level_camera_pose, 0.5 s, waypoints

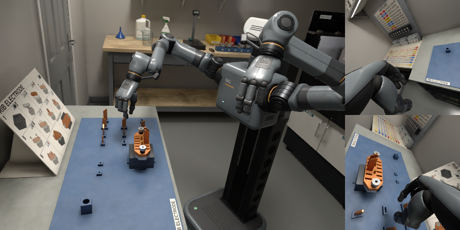R -144 499 967, 1 100 3, -47 3 -88, 12, tips 17 26 124, 25 66 125, 6 44 75, -13 40 66. L 226 274 630, 1 100 0, 52 -1 86, 35, tips 17 -21 124, 26 -72 125, 6 -72 124, -13 -40 67. Base. Camera 650, 4 45 89, 100 -9 0
R464625492501600503453503412012t500500500i500500500m500500500r500500500 L556569408501600500552499586035t500500500i500500500m500500500r500500500 B500500500

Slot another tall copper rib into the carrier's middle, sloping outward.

R458638501499600505487505401012m500499500 L556569407501600500552499586035
